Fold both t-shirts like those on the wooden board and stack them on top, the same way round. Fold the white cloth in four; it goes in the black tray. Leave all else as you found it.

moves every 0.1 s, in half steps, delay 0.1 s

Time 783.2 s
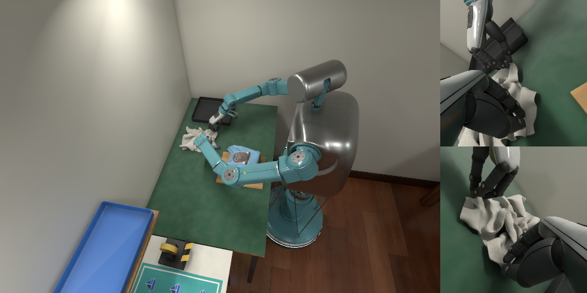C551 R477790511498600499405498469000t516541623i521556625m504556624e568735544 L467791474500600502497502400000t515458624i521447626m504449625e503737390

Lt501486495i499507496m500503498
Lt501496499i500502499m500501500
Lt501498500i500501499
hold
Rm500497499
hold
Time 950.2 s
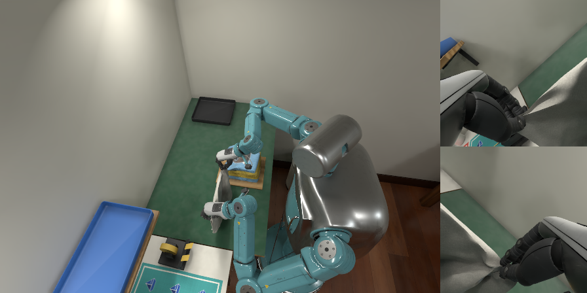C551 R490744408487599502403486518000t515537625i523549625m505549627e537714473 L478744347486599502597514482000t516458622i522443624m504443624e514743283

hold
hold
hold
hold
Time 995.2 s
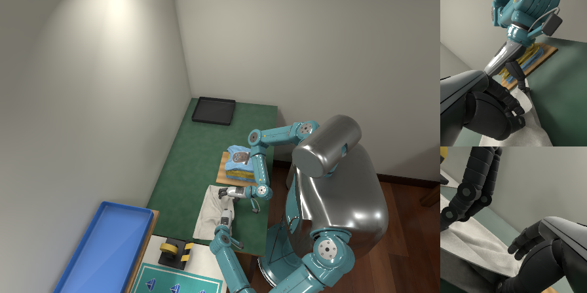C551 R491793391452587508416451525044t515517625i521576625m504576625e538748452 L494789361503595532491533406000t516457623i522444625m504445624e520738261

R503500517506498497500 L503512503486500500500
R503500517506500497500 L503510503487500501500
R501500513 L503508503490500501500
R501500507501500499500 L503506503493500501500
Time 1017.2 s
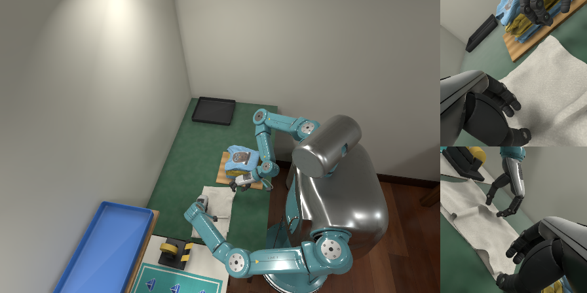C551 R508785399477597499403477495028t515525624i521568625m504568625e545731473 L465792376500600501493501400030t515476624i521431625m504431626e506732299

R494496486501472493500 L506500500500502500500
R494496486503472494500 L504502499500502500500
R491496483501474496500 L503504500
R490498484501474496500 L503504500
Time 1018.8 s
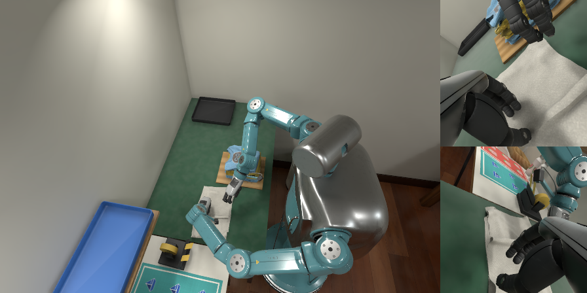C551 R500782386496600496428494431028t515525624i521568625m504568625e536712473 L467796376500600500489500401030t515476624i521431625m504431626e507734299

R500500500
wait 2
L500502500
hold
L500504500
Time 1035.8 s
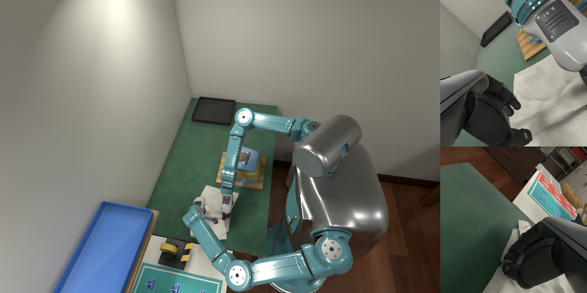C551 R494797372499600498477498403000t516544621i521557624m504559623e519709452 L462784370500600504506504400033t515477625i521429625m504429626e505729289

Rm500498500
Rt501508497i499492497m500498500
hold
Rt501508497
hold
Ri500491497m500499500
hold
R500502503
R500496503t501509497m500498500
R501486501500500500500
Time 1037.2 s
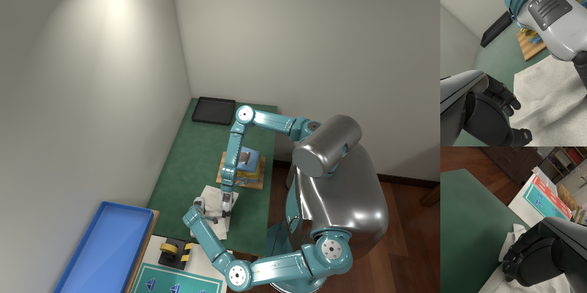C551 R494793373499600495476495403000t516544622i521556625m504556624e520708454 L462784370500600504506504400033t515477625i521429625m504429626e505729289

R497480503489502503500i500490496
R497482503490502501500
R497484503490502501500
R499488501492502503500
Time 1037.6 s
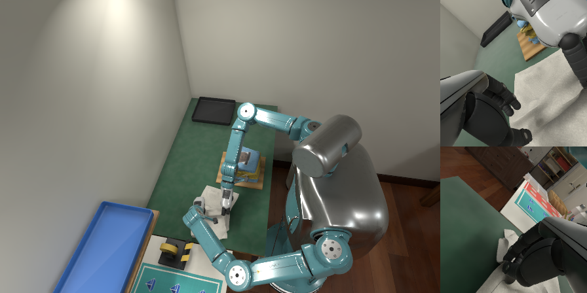C551 R493789373497599488475488404000t516544622i521556625m504556624e523707458 L462784370500600504506504400033t515477625i521429625m504429626e505729289

R499492501
R499496501497500500500
hold
hold
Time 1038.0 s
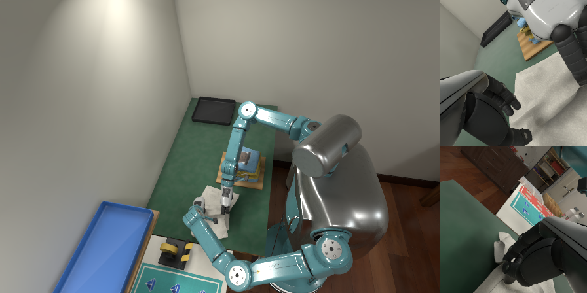C551 R493787373496599484474484405000t516544622i521556625m504556624e524707460 L462784370500600504506504400033t515477625i521429625m504429626e505729289

hold
hold
L500496486500494500500t500502500i500498500m500498500
R500500500499502501500 L498492470501488501500
R500498500496502501500 L498488453501480501500
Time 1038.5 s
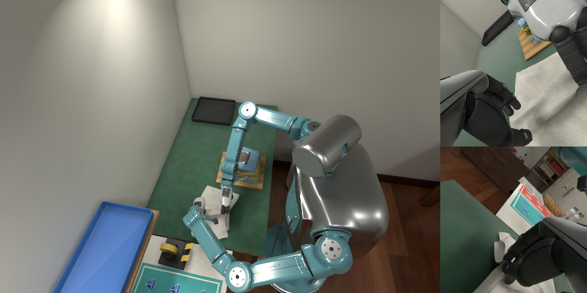C551 R493787373496599484474484405000t516544622i521556625m504556624e524707460 L462783369500600504509504400035t515478625i521428625m504428626e505729288

L500486443503476500500
R500498500497500500500 L501486439503474500500
R500498500496500501500 L502488441503474500500t500501500i500499500m500499500
L504488448503474500500
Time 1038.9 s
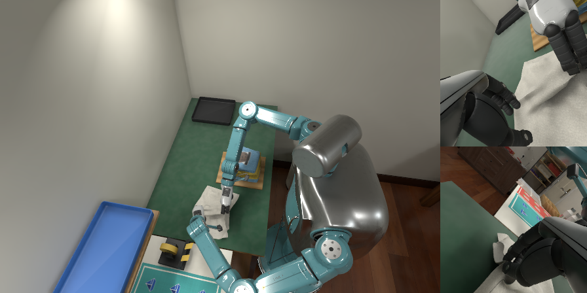C551 R493787373495598482474481405000t516544622i521556625m504556624e525708461 L462780357498600505526506404037t515479625i521427625m504427626e508729275

R499498501496500501500 L505488452503474500500
L508490458503474500500
R499498501496502501500 L513494462503474500500t500501500
R500498500 L514496472501474501500e520494463
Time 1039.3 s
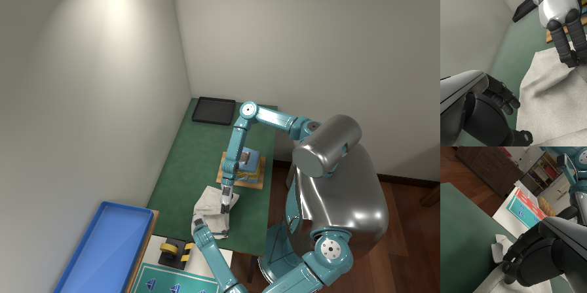C551 R492786373494598479473478406000t516544622i521556625m504556624e526709462 L464778347496600507544508410038t515480625i521426625m504426626e513728263

R501498501 L515498479501474501500i500499500m500499500
R500498500496500501500 L517500486504474501500
R499498501 L523502489507474501500t500501500
R499498501496502501500 L525502491507474501500
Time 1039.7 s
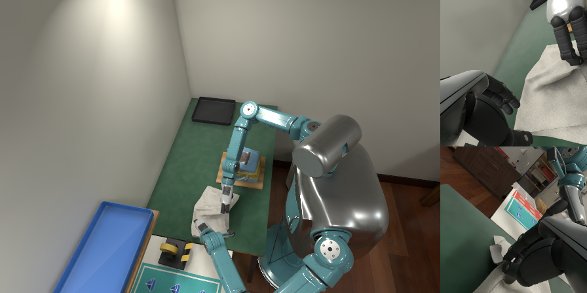C551 R492786373493597477473476407000t516544622i521556625m504556624e527710463 L467778343494599508560511421040t515480625i521425625m504425626e517728256

L528504491507474501500
R500498500496500501500 L531506491509474503500
L532506490509476503500i500499500
R500498503497500500500 L534506491507476501500
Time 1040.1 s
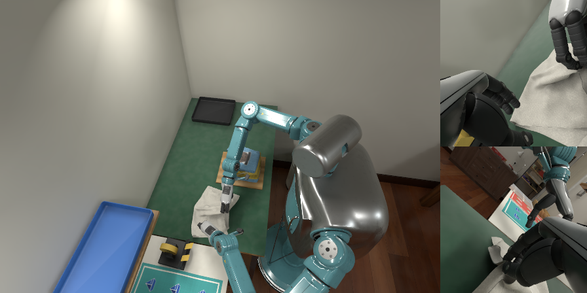C551 R492785373492596474473473408000t516544622i521556625m504556624e528711464 L473779341490599513573516434041t515481624i521425625m504425626e523732252

R499498501496502501500 L534508491507476501500t501501500m500499500
R499498501 L537508491509474503500
L537508491509474503500
R500498500496500501500 L535510493509474503500t500501500
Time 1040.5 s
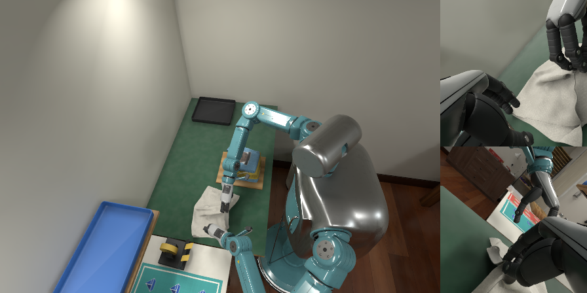C551 R492785373491596472472471408000t516544622i521556625m504556624e529712466 L480780340486598517584521450042t515482624i521424625m504424626e530738250

R500498500 L532510493507476501500
R500498503496500501500 L531510494507476501500e524524501
L530510496509476503500e523524503
R500498500496502501500 L530512498511476503500
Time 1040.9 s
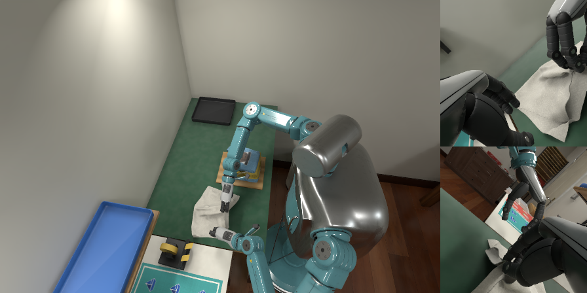C551 R492784373491595470472468409000t516544622i521556625m504556624e531715467 L487782338481596519591525467043t515482624i521424625m504424626e536744249

L528514503513478504500
R500498500496502501500 L527516513514480506500
L530520527516480507500
R499498501497500500500 L531522539518480507500
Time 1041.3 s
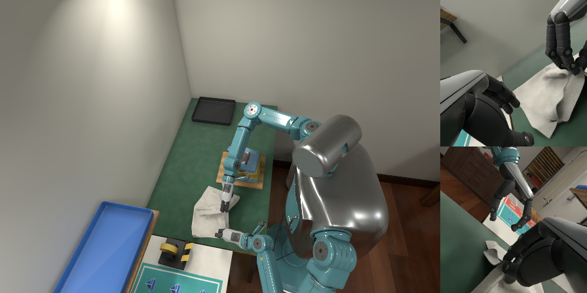C551 R492784373489594467472466410000t516544622i521556625m504556624e532716468 L493784340474593525594530484043t515482625i521424625m504424626e542751251

R499496501496500501500 L531524548518482507500
L530524549516484507500
L526522548513484507500e527542555
R500498500497500500500 L520516539510488504500
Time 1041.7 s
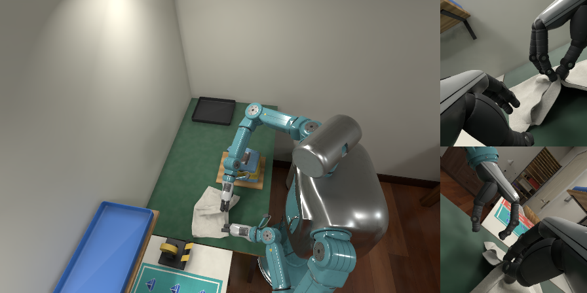C551 R492783373489593465472464411000t516544622i521556625m504556624e533718469 L499789350466588533593536501043t515482625i521424625m504424626e550762261

L514510528509492503500
L509506514
L503504506501498501500
hold
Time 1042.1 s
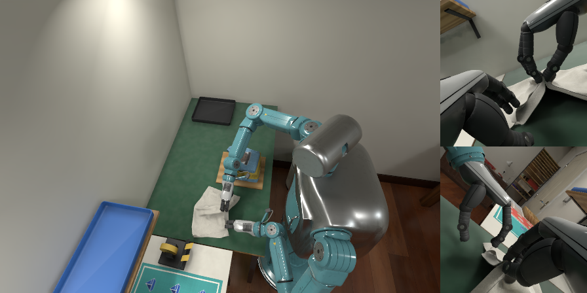C551 R492783373489593464472463412000t516544622i521556625m504556624e534720469 L501791355462586535592538507043t515482625i521424625m504424626e553767268

L500500500
hold
hold
hold
L499500499
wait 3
L500500506
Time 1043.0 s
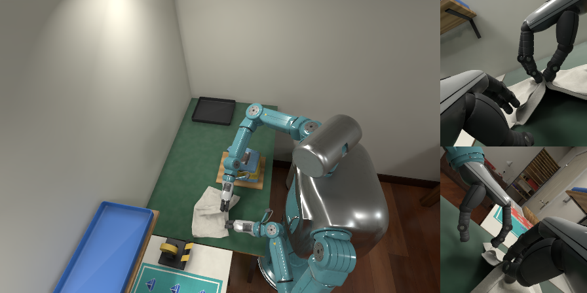C551 R492783373489593464472463412000t516544622i521556625m504556624e534720469 L501791355462586535592538508043t515482625i521424625m504424626e553767268

L497502511504498501500
L496504518506496503500
L494506520506496503500
L493504521507498504500
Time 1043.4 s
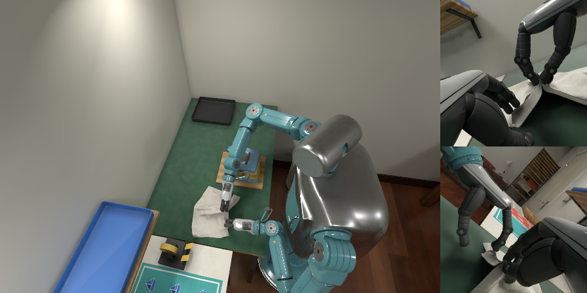C551 R492783373489593464472463412000t516544622i521556625m504556624e534720469 L500792358460584536592539510043t515482625i521424625m504424626e553768270

L490504518507498504500
L490504516509496503500
L487504510506496503500
L484504510503498503500
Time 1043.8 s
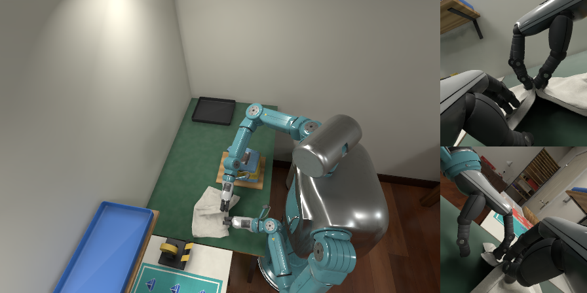C551 R492783373489593464472463412000t516544622i521556625m504556624e534720469 L498792362457581540590540514043t515482624i521424625m504424626e554769274

L482502507501500504500
L479502507
L477502506500500503500e482498507
L476502507499500504500
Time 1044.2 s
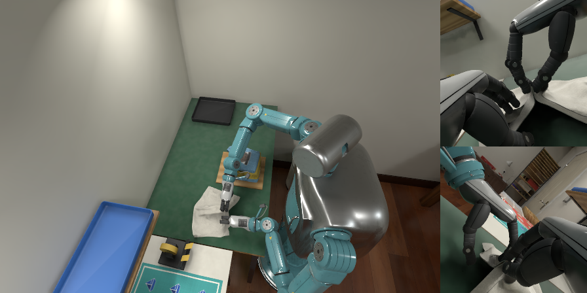C551 R492783373489593464472463412000t516544622i521556625m504556624e534720469 L494793363456580540589542515043t515482624i521424625m504424626e553770276

L477502506
L480500506500500503500
L482500504500500503500
L483500500497500503500
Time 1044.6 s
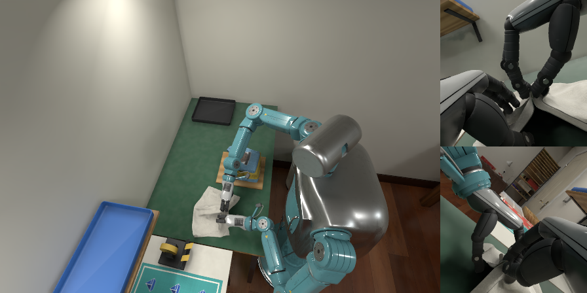C551 R492783373489593464472463412000t516544622i521556625m504556624e534720469 L489793365454579540588544515043t515482625i521424625m504424626e550769277

L484500499494500503500
L486500494492498503500
L486500489492498503500
L487498485493498501500
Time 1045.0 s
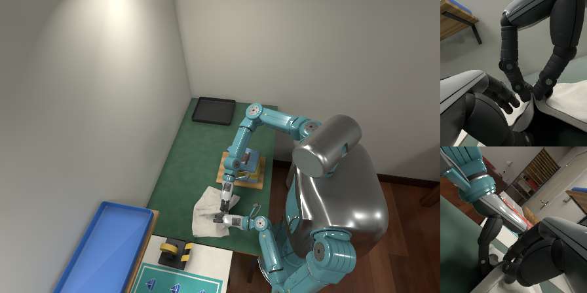C551 R492783373489593464472463412000t516544622i521556625m504556623e534720469 L486793364452580536587547513043t515482625i521424625m504424626e548769278

L489500483493500501500
L493500487493500501500
L496500490
hold
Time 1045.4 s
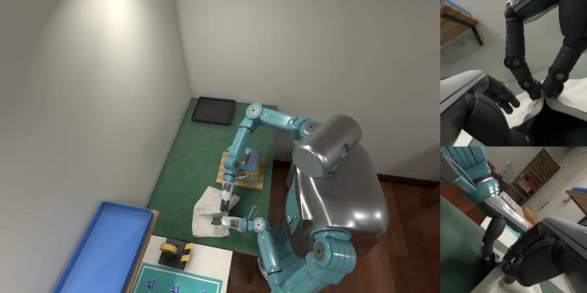C551 R492783373489593464472463412000t516544622i521556625m504556623e534720469 L484793361451581532587548511043t515482625i521424625m504424626e547768277

hold
L500500500
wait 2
R501508499503500500500 L496500493492500500500
R503516500507500499500 L493500487486502500500
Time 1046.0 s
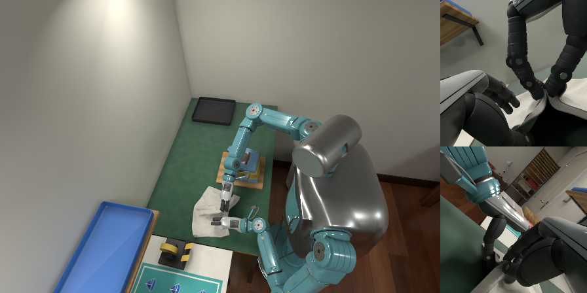C551 R492783373489593464472463412000t516544622i521556625m504556623e534720469 L484793360451581531587548511043t515482625i521424625m504424626e547768276

R504520499510498499500 L491500483483504500500e483488489
R504520499511498497500 L490498482483504500500e483488489
R504520499508498497500 L490498482482502502500e486490492
R503518500508498497500 L491500483484502502500
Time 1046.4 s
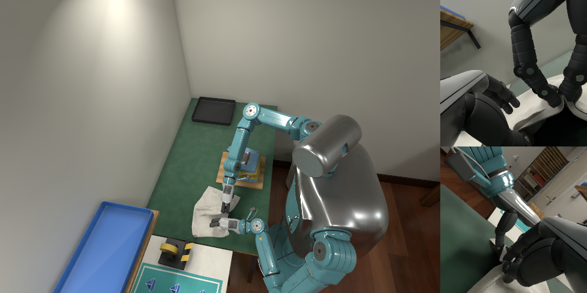C551 R493788373490595471472469409000t516544622i521556625m504556623e530716466 L482793356451584522587549503043t515482625i521424625m504424626e544766275

R503512500 L496500490490502501500
hold
L500500500
hold
hold
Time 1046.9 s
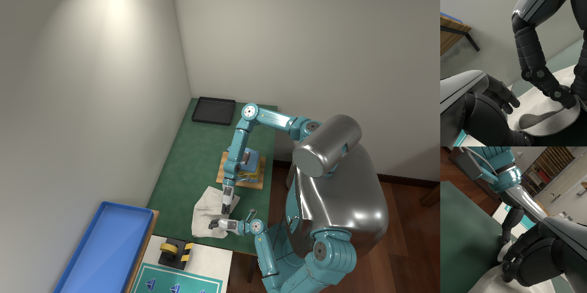C551 R493790373492596473473472408000t516544622i521556625m504555623e528714465 L481793354451585517586550499043t515482625i521424625m504424626e543765274

R500502500501500499500e501506501 L499500496499500499500
R500504500503500500500e503508500 L499500493496500499500
R500504500504500499500e503508500 L494500489494500500500
R500504500504500499500e500506497 L494500486493500499500
R500506500504500499500 L496500484490500499500
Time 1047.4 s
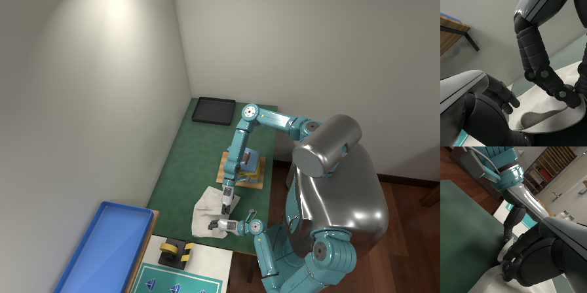C551 R493790373492597475473474407000t516544622i521556625m504555623e529716465 L480793353451586515587550498043t515482625i521424625m504424626e543764273

R499506501504500499500 L496500484492500500500
R500506500506500497500 L494500486493500499500
R500506500 L496500487493500499500
R500504500503500500500 L496500490494500500500
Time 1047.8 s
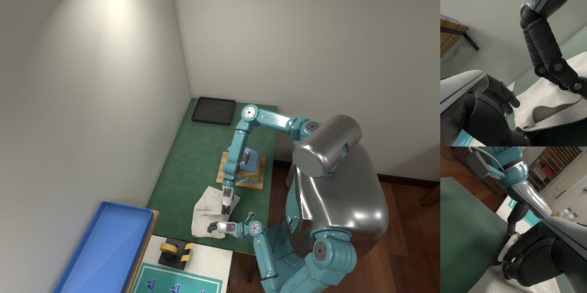C551 R493792374494597479472478407000t516544622i521556625m504555623e528716464 L479793349452587510587549495043t515482625i521424625m504424626e542763271

R500502500503500500500 L499500493
L499500496497500500500
hold
hold
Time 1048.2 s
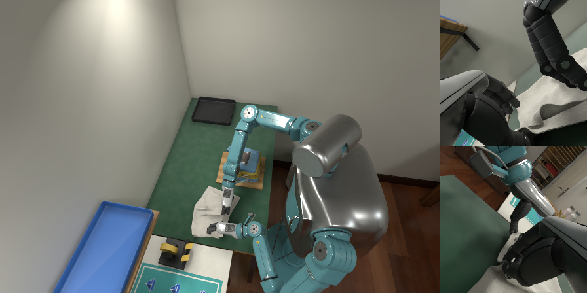C551 R493792373494598480472479406000t516544622i521556625m504555623e527715463 L479793348452587508587549494043t515482625i521424625m504424626e541763271

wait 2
L500500497497500500500
L500500494494500500500
L496500493490500499500
L496500493491500497500t500497500i500503500m500503500
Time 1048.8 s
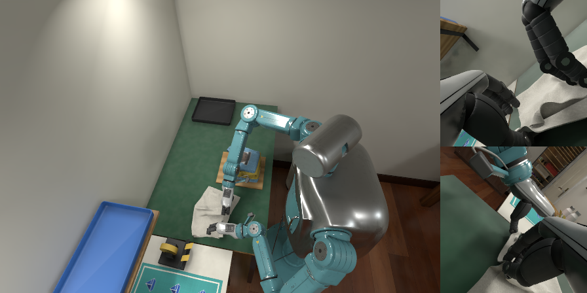C551 R493792373494598480472479406000t516544622i521556625m504555623e527715463 L479793347452588505587548493043t515482625i521424625m504424626e541763271

L500502497494500497500t500496500i500502500m500502500
L504502499t500492499i499505499m500503499
L507502499t500496500i500504500m500505500
L507502499i500501500m500502500
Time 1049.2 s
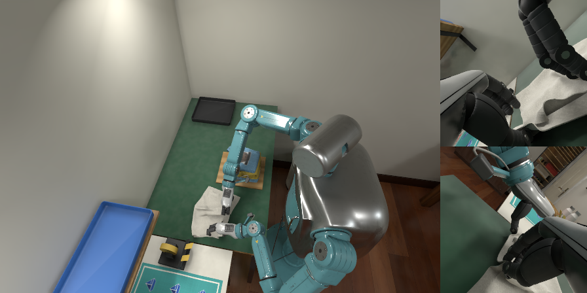C551 R493792373494598480472479406000t516544622i521556625m504555623e527715463 L479794346453588501588546490037t515479624i521427625m504427626e540763271

L507504499t500494499i500504500m500503499
L508504500t500497500i500503500m500504500
L508504500t500496500i500504500m500505500
L506502500t500495500i500506500m500506500
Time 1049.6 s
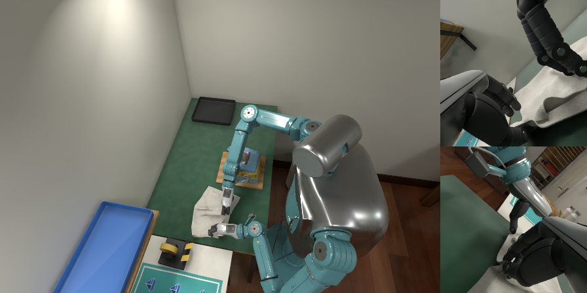C551 R493792373494598480472479406000t516544622i521556625m504555623e527715463 L480794346453589501588546490027t515473624i521432625m504431625e542763270

L506502500t500491500i500510500m500505500
L506502500t500497500i500504500m500505500
L506502500t500497500i500504500m500505500
L504502499t500497500i500505500m500505500
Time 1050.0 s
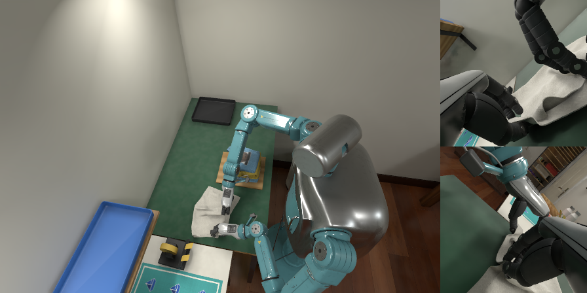C551 R493792373494598480472479406000t516544622i521556625m504555623e527715463 L482795346453588502588546490013t516467624i521440625m504437625e542763270

Li500504500m500505500
Lt499496500i500505500m500505500
Lt499496500i500505500m500505500
Lt500496500i500505500m500505500
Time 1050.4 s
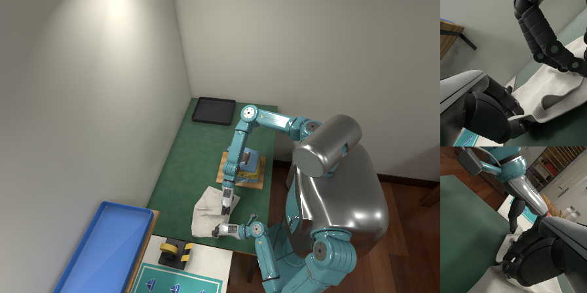C551 R493792373494598480472479406000t516544622i521556625m504555623e527715463 L482795345453588502588546490005t516464624i521444625m504444625e543763270

Lt500496500i500506500m500505500
Lt500496500i500506499m500505500
Lt500495500i500506499m500505500
Lt500493499
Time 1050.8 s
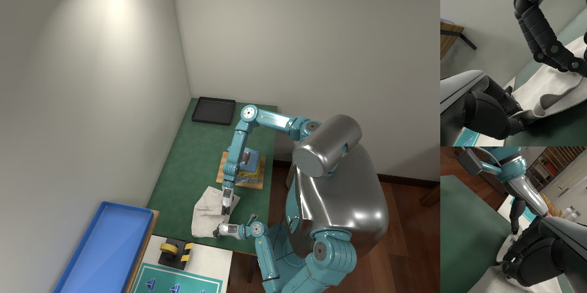C551 R493792373494598480472479406000t516544622i521556625m504555623e527715463 L482795345453588501588546490000t515462625i522448626m504449626e543763270

Lt501492498i499506498m500503499
Lt502485495i498510496m500505497
Lt502479493i498513495m501507496
Lt502479492
hold
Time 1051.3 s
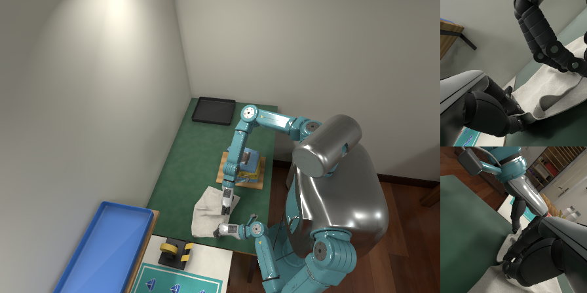C551 R493792373494598480472479406000t516544622i521556625m504555623e527715463 L482795345453588502588546490000t514460625i522450626m504451626e543763270

hold
L506494500500502497500
L510490499499504496500e491492492
L508486497500504494500
L508486497500504494500
